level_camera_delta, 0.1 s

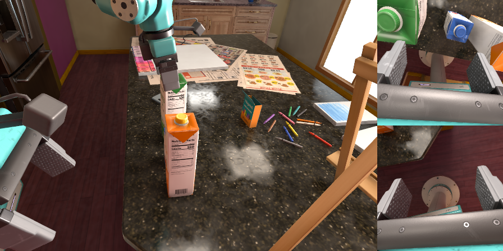R -161 242 170, 46 88 8, 18 0 -98, 94. L -43 248 539, 17 99 4, 27 -1 -96, 89. Camera 512, 3 60 80, 100 -5 0

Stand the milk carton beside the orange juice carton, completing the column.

L501501547498496510500
